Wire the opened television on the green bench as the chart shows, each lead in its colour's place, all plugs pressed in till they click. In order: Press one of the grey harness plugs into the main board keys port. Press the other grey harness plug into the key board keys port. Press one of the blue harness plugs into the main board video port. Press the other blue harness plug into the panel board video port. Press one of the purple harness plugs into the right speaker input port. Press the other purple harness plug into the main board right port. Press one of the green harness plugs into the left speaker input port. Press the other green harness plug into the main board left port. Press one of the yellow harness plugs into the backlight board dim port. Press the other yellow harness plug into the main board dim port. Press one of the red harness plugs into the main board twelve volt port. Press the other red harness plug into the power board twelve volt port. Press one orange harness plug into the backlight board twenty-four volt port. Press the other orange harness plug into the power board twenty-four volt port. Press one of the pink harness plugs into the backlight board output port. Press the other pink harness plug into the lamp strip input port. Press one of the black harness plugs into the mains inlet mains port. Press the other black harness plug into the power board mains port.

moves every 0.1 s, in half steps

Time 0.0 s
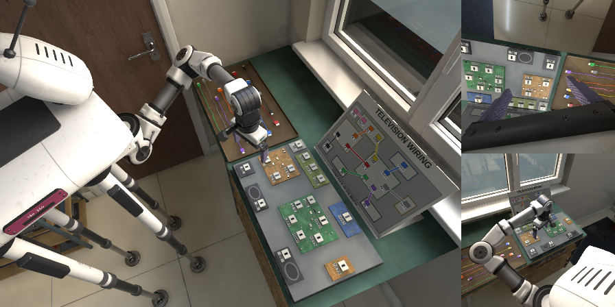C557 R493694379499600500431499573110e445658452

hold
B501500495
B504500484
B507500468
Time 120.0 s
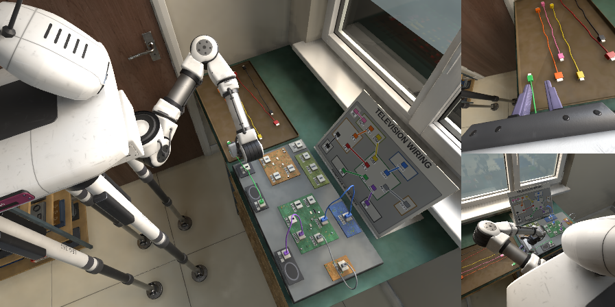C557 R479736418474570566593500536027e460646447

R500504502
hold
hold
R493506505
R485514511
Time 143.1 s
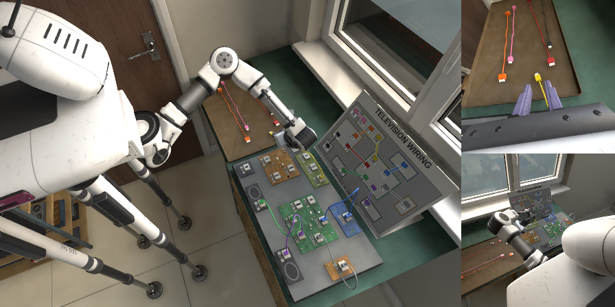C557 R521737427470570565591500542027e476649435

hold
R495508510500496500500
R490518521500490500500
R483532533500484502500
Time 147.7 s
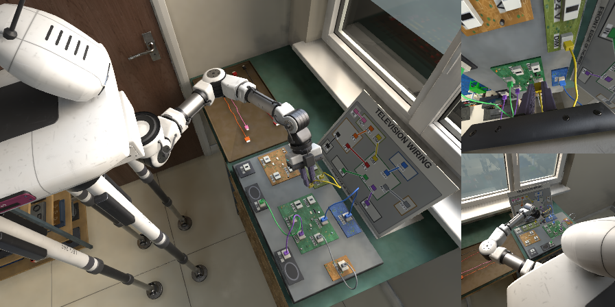C557 R543723358521579443593501536014e464686452

R509508469487502493500
R503506484
R500502496498500498500
hold
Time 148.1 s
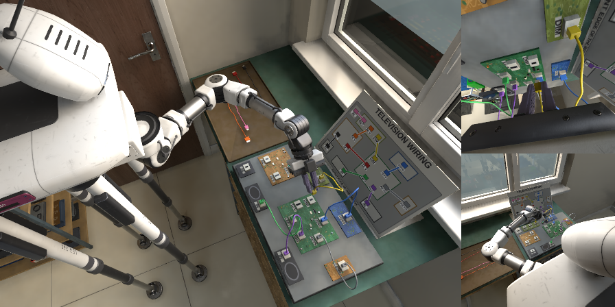C557 R544725354523575438594500535014e464691451

hold
hold
R500504500
R500516498
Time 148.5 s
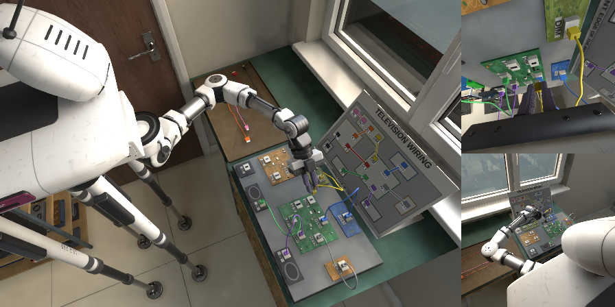C557 R544725354524575438594500535014e464691451

R500530498502500502500e502506496
R500542498e502506496
R500546500502500500500e500514496
R500536500502500500500
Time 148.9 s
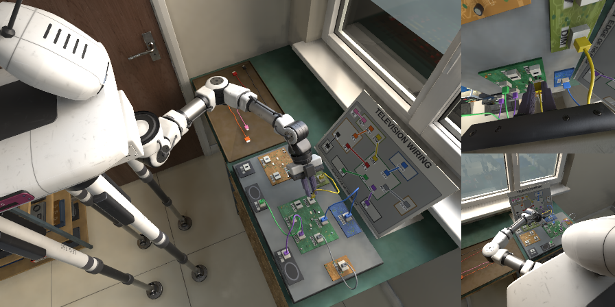C557 R544733353523576439594500535014e464693450

R500520500
R500512500
R500510500
R496510500
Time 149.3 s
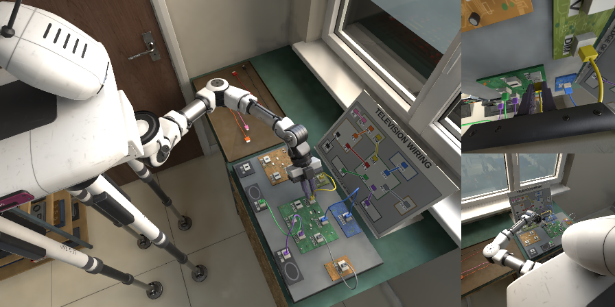C557 R544736353523576439594500535014e464695450

R494510497
R500512500
R508512503
R506514503
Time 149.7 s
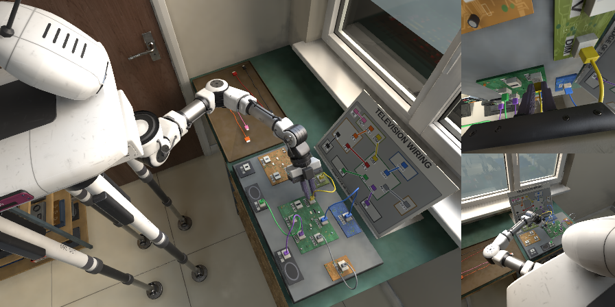C557 R544737353523575438594500535014e464696450

R500514500
hold
hold
hold
R500516500
